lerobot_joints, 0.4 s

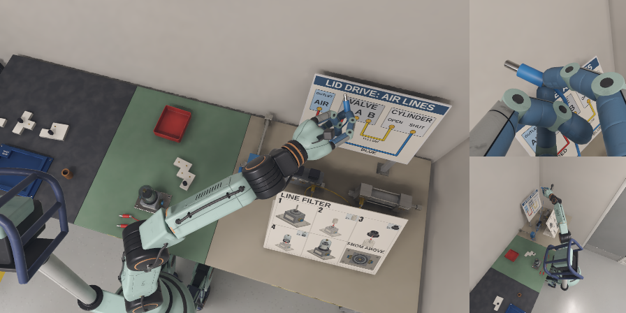R joints 56 5 56 47 29 106, 470 -438 667, 82 -58 -2, -39 -52 -76, 15, tips 0 29 101, 8 -1 141, -10 3 143. Torso joints 154. Base. Camera 1 -309 1408, 37 11 -92, 28 -96 0
{"j1.pos": 56.4, "j2.pos": 4.5, "j3.pos": 56.4, "j4.pos": 47.1, "j5.pos": 28.7, "j6.pos": 106.0, "grip.pos": 11, "thumb_x.pos": 0.0, "thumb_y.pos": 28.5, "thumb_z.pos": 101.3, "index_x.pos": 7.6, "index_y.pos": -0.6, "index_z.pos": 140.5, "middle_x.pos": -10.1, "middle_y.pos": 3.4, "middle_z.pos": 143.2, "t1.pos": 154.0, "forward.pos": 0.0, "left.pos": 0.0, "turn_left.pos": 0.0}

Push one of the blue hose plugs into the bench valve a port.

{"j1.pos": 44.9, "j2.pos": -2.4, "j3.pos": 79.5, "j4.pos": 54.8, "j5.pos": -2.9, "j6.pos": 88.3, "grip.pos": 10, "thumb_x.pos": 0.0, "thumb_y.pos": 28.4, "thumb_z.pos": 101.4, "index_x.pos": -8.5, "index_y.pos": -1.9, "index_z.pos": 131.1, "middle_x.pos": 7.4, "middle_y.pos": -0.4, "middle_z.pos": 133.5, "t1.pos": 154.0, "forward.pos": 0.1, "left.pos": 0.2, "turn_left.pos": 0.0}
